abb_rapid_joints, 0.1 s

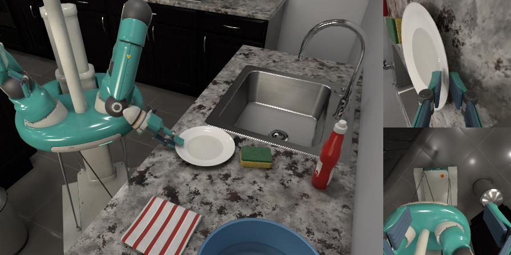R joints -26 17 75 -18 97 25, 434 -143 264, 0 0 -100, 0 -100 0, 96. L joints -13 31 127 -89 70 58, 472 298 18, 33 72 -61, -25 -55 -80, 16. Torso joints 507. Camera 1205 89 689, -74 26 -62, 33 94 0
T_ROB_R: MoveAbsJ [-26.0,16.6,74.8,-18.1,97.3,25.0], vmax, fine, tool0;
T_ROB_R: g_MoveTo 96.0;
T_ROB_L: MoveAbsJ [-13.1,31.2,126.6,-89.5,70.0,58.0], vmax, fine, tool0;
T_ROB_L: g_MoveTo 16.1;
Set_torso [507.1];

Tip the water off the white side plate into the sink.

T_ROB_R: MoveAbsJ [-26.0,16.6,74.7,-18.1,97.4,25.0], vmax, fine, tool0;
T_ROB_L: MoveAbsJ [-12.9,31.3,126.6,-89.7,69.9,58.1], vmax, fine, tool0;
T_ROB_L: g_MoveTo 0.0;
